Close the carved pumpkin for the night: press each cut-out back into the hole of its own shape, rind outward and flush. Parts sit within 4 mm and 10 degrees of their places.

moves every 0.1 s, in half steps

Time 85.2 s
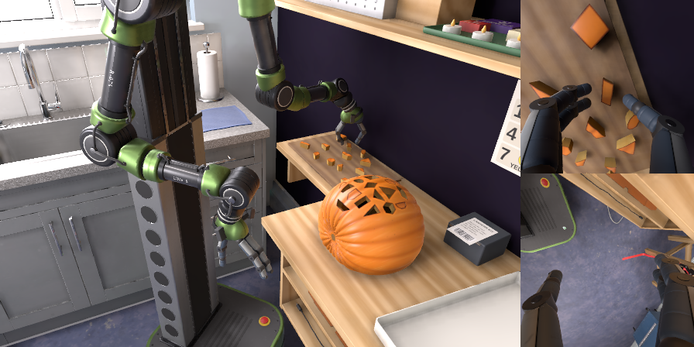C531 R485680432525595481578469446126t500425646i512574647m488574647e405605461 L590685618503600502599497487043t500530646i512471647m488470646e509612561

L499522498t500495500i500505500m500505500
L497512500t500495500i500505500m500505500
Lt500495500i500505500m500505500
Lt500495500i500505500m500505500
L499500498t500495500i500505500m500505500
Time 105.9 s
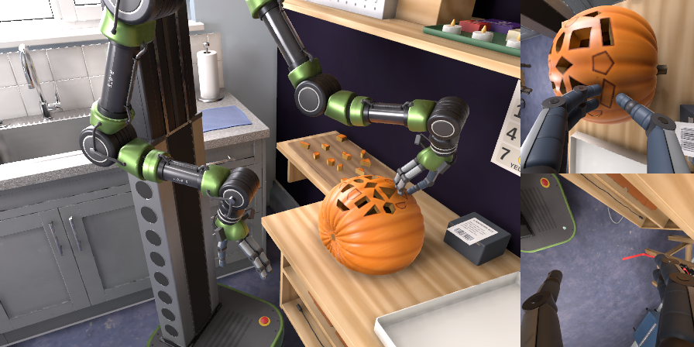C531 R485680431525595481578469446126t500425646i512574647m488574647e405605461 L594647468456588514588540528021t500521645i512483646m488482646e536595510

L503488500i500496501
L504478499
L490474495m500499500
L472480492
L466496494
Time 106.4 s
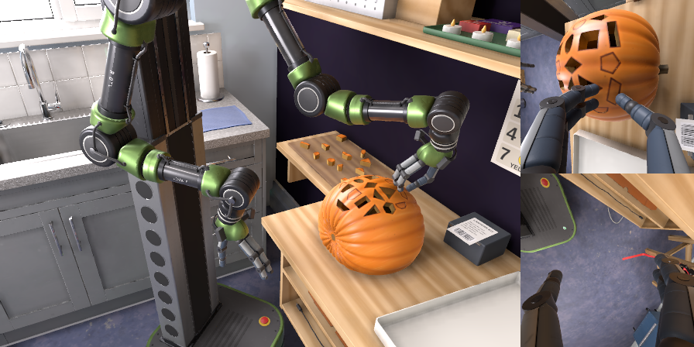C531 R485680431525595481578469446126t500425646i512574647m488574647e405605461 L592643467456589514588539528023t500521645i512480647m488481646e536595510

L472510501m500499500
L481516503
L490514503
L493512504t500501500
hold
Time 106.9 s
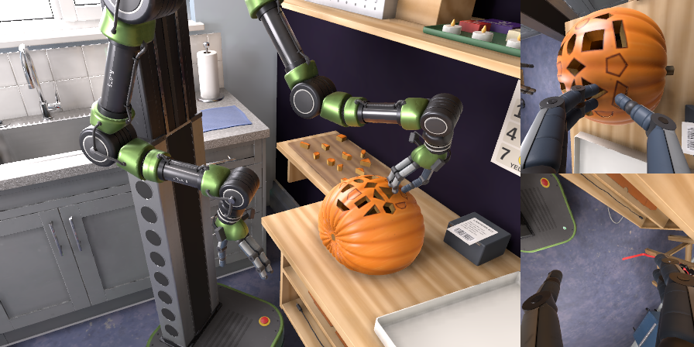C531 R485680431525595481578469446126t500425646i512574647m488574647e405605461 L590645467456589514588539528022t500520644i512480647m488480646e534597510

hold
L491508502
Lt500503502
L494506502t500508502i500495500m500495500
L502490499t500519502i500487500m500487500
L513472502500498503500t500531500i500479500m500479500
L533464530503488503500t500529499i500481500m500481500
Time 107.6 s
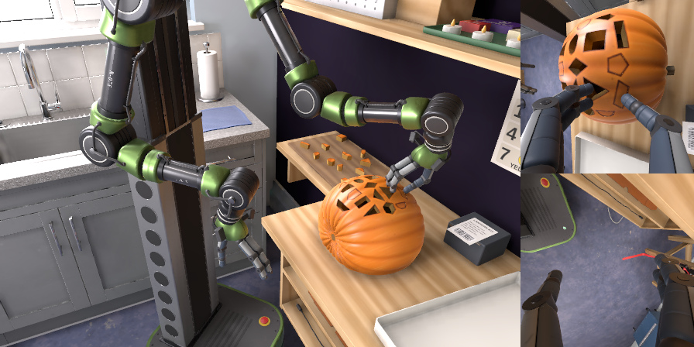C531 R485680431525595481578469446126t500425646i512574647m488574647e405605461 L590643467456589514588539528049t500535646i512469647m488469647e534596510

L547466565507474502500t500514499
L551480606513460502500t500499500
L547490633516450500500
L535508649515446496500
L520524653514446488500
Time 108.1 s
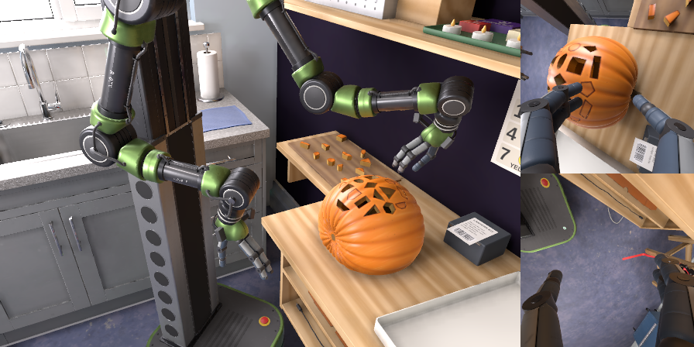C531 R485680431525595481578469446126t500425646i512574647m488574647e405605461 L601639488452588508575536556071t500546645i512457647m488457647e540596518

L500540652511450482500
L489548648510452478500
L478552647509454477500
L475550647511456475500
L474544648512454477500
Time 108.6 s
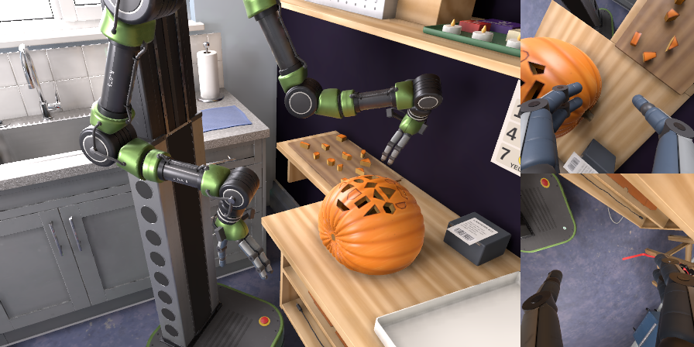C531 R485680431525595481578469446126t500425646i512574647m488574647e405605461 L599649521465594498553521582071t500545645i512457647m488457647e528607535

L477540649510454478500
L482534652510452481500
L486530654510450481500
L490526652510450484500
L489526654510450484500
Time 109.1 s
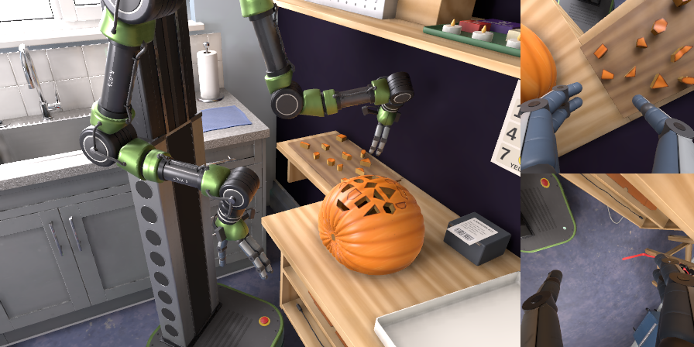C531 R485680431525595481578469446126t500425646i512574647m488574647e405605461 L596657555481598495521509597071t500545645i512457647m488457647e517611545

L487524655509450482500
L482524655509450482500
L476524651509452479500
L471526648512452477500
L467528649513452476500
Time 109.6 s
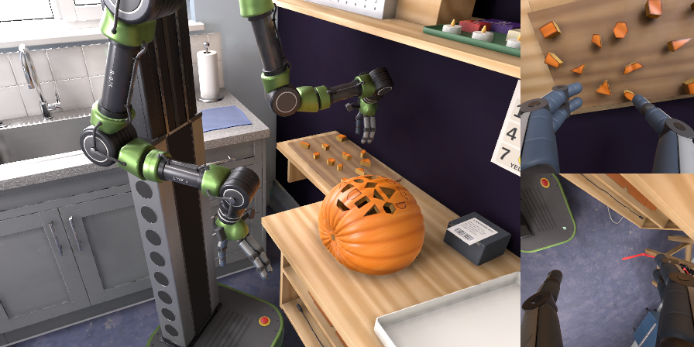C531 R485680431525595481578469446126t500425646i512574647m488574647e405605461 L593663589498600496484503599071t500545645i512457647m488457647e513612552

L467532649515452474500
L471534648513452476500
L474536645512452477500
L479536639509454479500
L482534631509458482500
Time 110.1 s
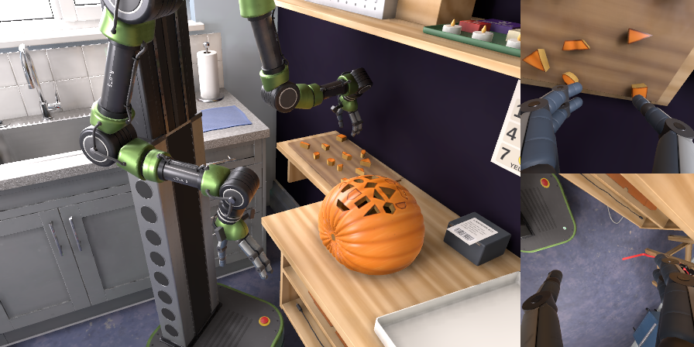C531 R485680431525595481578469446126t500425646i512574647m488574647e405605461 L587671622515599507450502586071t500545645i512457647m488457647e513611559

L485530612507466486500
L487528590505472488500
L494528555
L501526526502492496500
L504518507
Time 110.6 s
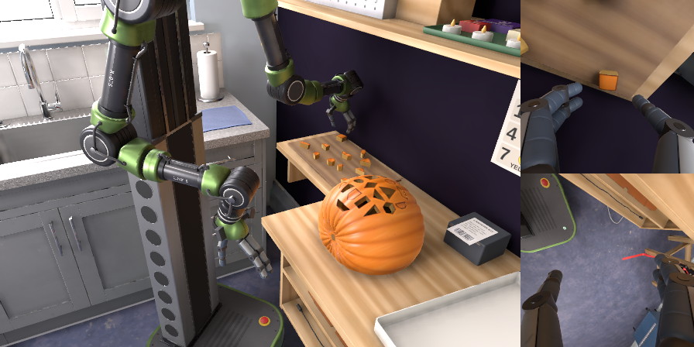C531 R485680432525595481578469446126t500425646i512574647m488574647e405605461 L585678640521597513435504576071t500545645i512457647m488457647e518608566

L501512502
hold
hold
L499498498
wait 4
L499498496
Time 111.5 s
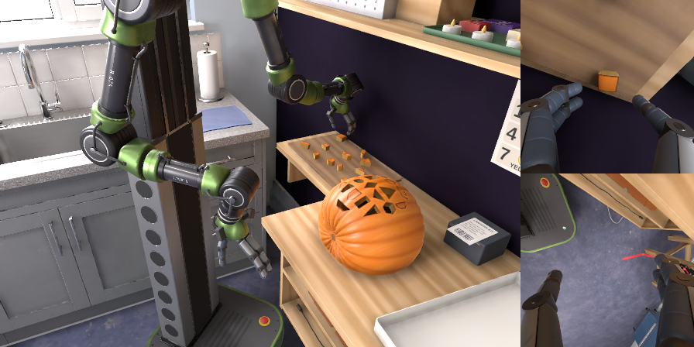C531 R485680432525595481578469446126t500425646i512574647m488574647e405605461 L586680640521597513434504575071t500545645i512457647m488457647e519608567

hold
hold
hold
L496512495t500496500i500504500m500504500
L495526494t500495500i500505500m500505500
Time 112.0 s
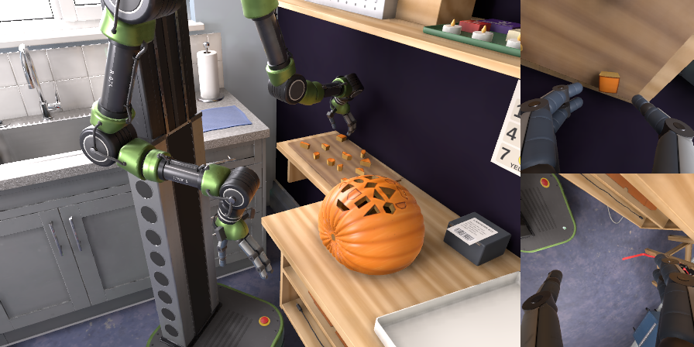C531 R485680432525595481578469446126t500425646i512574647m488574647e405605461 L586681639521597513434504575068t500543645i512458647m488458647e519608567

L495538494t500495500m500505500
L497538497t500495500i500505500m500505500
L499532498501500502500t500495500i500505500m500505500
L499522498t500495500i500505500m500505500
L499512498t500495500i500505500m500505500
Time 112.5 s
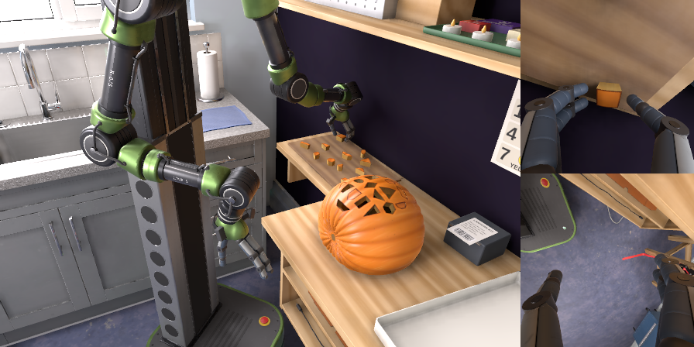C531 R485680432525595481578469446126t500425646i512574647m488574647e405605461 L585688639520597514434503575053t500536646i512465647m488466647e520607568

L499506498t500495500i500505500m500505500
Lt500495500i500505500m500505500
Lt500495500i500505500m500505500
Lt500495500i500506500m500505500
Lt500495500i500506500m500505500
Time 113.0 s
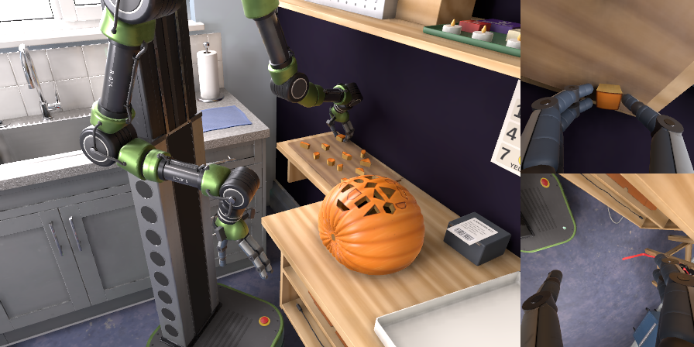C531 R485680432525595481578469446126t500425646i512574647m488574647e405605461 L585689639520597514434503575039t500529646i512473647m488473647e521607568

Lt500495500i500506500m500505500
Lt500495500i500506500m500505500
Lt500495500i500506500m500505500
Lt500499500i500506500m500505500
L497494500t500497499i500502499m500502499
L497486500t500494498i500504498m500503499
